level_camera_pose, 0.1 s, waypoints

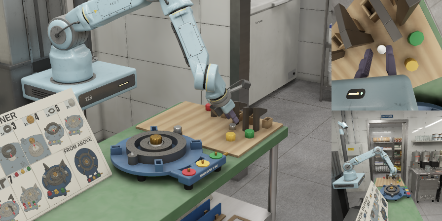R 196 695 1662, 48 84 25, 46 0 -89, 33. Base. Camera 746, -1 37 93, 100 4 0
R549674665548584525546500411033 B500500500

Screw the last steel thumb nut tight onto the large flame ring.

R549679665548584525545501411033 B500499500
